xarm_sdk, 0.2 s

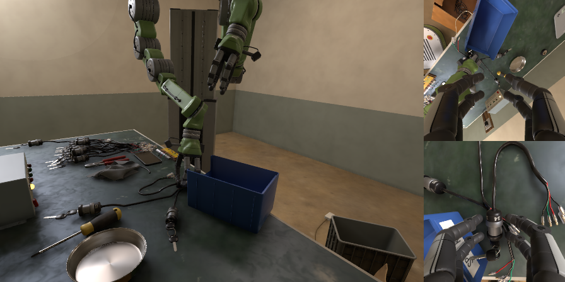R 494 91 32, 30 -5 -95, -83 -51 -23, 38, tips 18 -28 147, 18 27 147, -18 28 147, -18 -28 147. L 507 185 363, 35 -27 -90, 93 3 36, 36, tips 18 26 147, 18 -26 146, -18 -26 146, -18 26 146. Camera 1193 239 416, -95 -9 -31, -10 99 5
right.set_servo_cartesian([493.8, 90.6, 32.3, -166.2, -11.4, -61.0])
right.set_gripper_position(259)
right.move_thumb(18.5, -27.6, 146.8)
right.move_index(18.4, 26.9, 146.7)
right.move_middle(-18.4, 27.6, 146.5)
right.move_ring(-18.4, -27.7, 146.5)
left.set_servo_cartesian([506.6, 184.7, 363.4, 158.2, 15.3, 85.5])
left.set_gripper_position(244)
left.move_thumb(18.4, 26.1, 146.8)
left.move_index(18.4, -26.1, 146.5)
left.move_middle(-18.4, -26.1, 146.5)
left.move_ring(-18.4, 26.1, 146.5)

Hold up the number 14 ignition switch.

right.set_servo_cartesian([495.9, 90.0, 26.3, -166.0, -11.3, -61.0])
right.set_gripper_position(266)
right.move_thumb(18.5, -27.4, 146.7)
right.move_index(18.4, 27.0, 146.7)
left.set_servo_cartesian([506.4, 184.5, 363.6, 158.2, 15.4, 85.5])
left.set_gripper_position(246)
left.move_thumb(18.4, 25.8, 146.9)
left.move_index(18.4, -26.4, 146.5)
left.move_middle(-18.4, -26.4, 146.5)
left.move_ring(-18.4, 26.4, 146.5)
